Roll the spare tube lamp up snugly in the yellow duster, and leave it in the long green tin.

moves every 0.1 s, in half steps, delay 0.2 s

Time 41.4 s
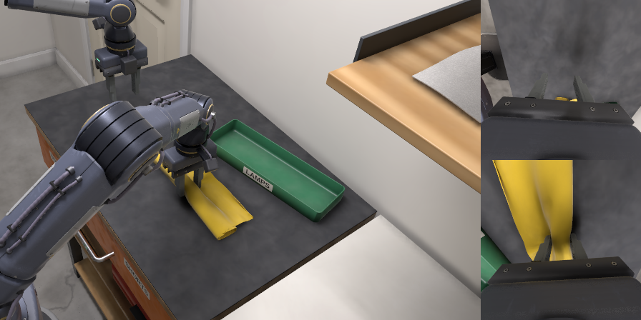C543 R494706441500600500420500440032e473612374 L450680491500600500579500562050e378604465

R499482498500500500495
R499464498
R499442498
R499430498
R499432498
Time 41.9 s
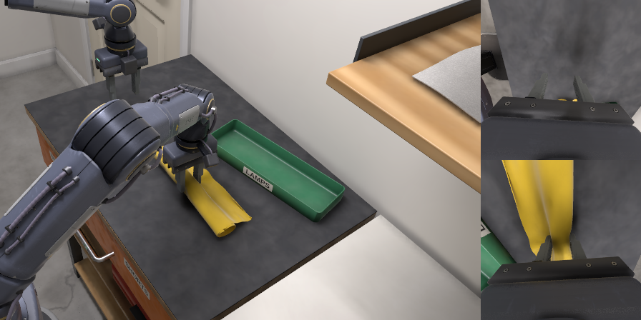C543 R494701441500600500420500440032e472611373 L450680491500600500579500562050e378604465

R500444500
R499468498
R499486498
hold
hold
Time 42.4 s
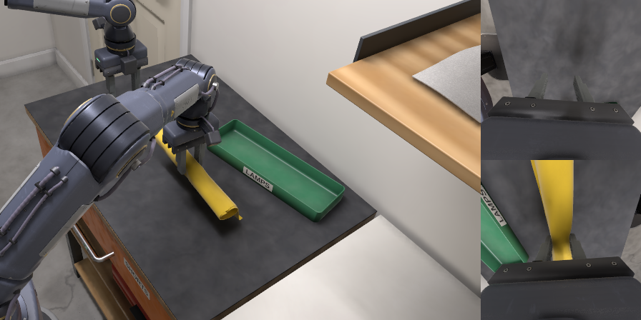C543 R494688441500600500420500440032e470607370 L450680491500600500579500562050e378604465

hold
hold
hold
R500500497
hold
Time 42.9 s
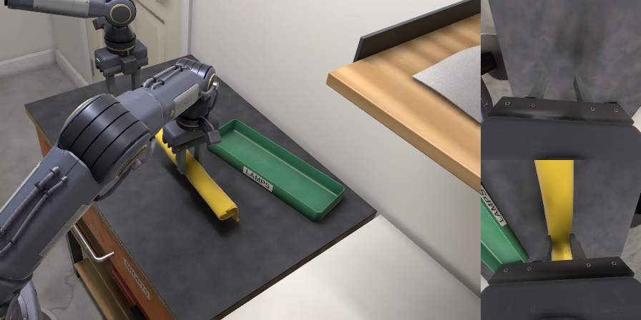C543 R494688441500600500420500440032e469607370 L450680491500600500579500562050e378604465

hold
hold
hold
hold
hold
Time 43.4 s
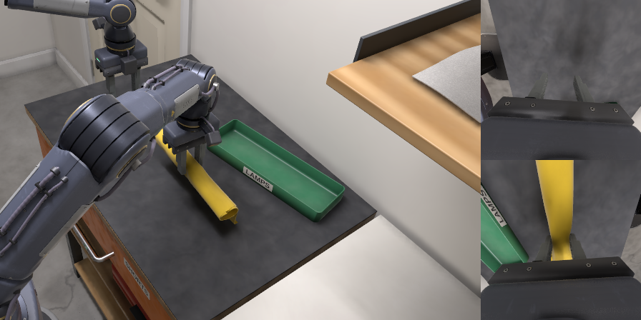C543 R494688441500600500420500440032e470607369 L450680491500600500579500562050e378604465

hold
hold
hold
hold
R520498502505496496500
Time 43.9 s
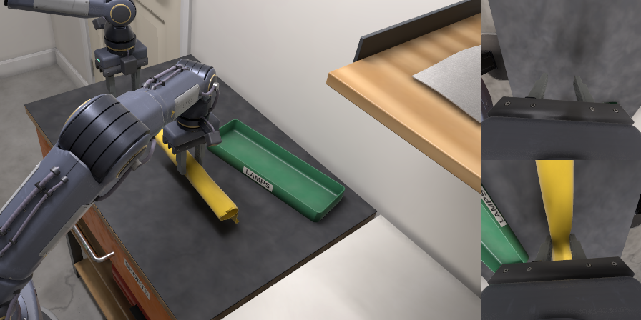C543 R494688441500600500420500440032e470607369 L450680491500600500579500562050e378604465

R542498504508492491500
R566500505510488490500
R582500508513486487500
R591500510514486486500
R587500514514486486500
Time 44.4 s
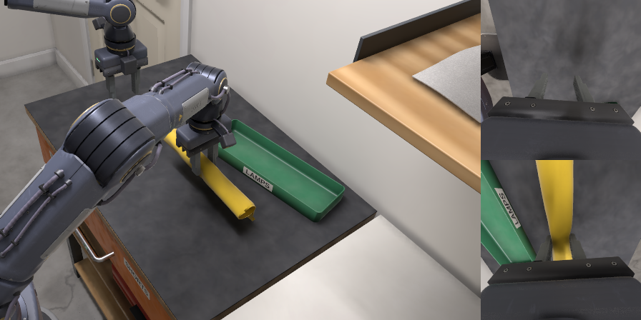C543 R505689442505600505425508435032e471608369 L450680491500600500579500562050e378604465

R584504524511486485500
R582508533511486485500
R571514548511488488500
R561520558509490492500
R547524557
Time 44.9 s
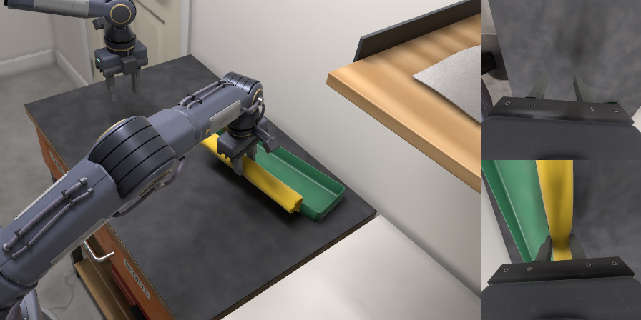C543 R527690448516597518435524428032e478616371 L450680491500600500579500562050e378604465

R537528548502498496500
R524530532
R515534521
R514532517
R514526517
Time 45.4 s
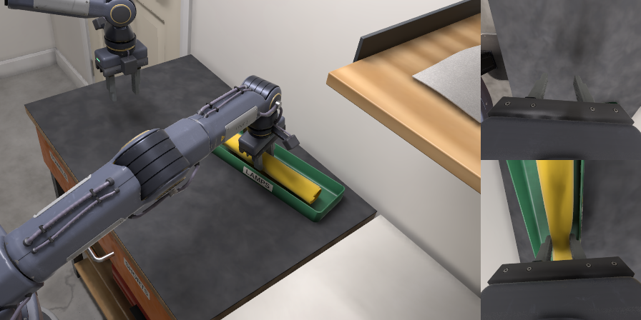C543 R538698460518596521439528426032e482632383 L450680491500600500579500562050e378604465

R514518517
R514510517500500500515
R509504511
R501500504
hold
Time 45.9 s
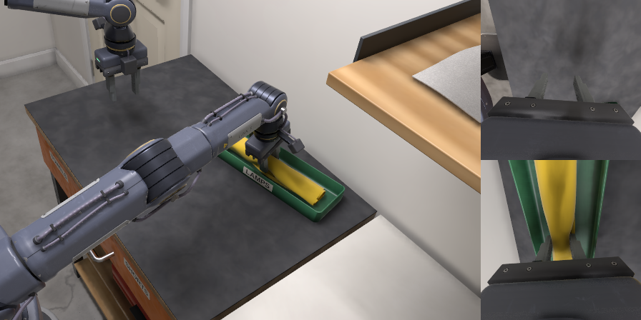C543 R542703465518596521439527426032e482643391 L450680491500600500579500562050e378604465

R499498498
hold
hold
hold
hold
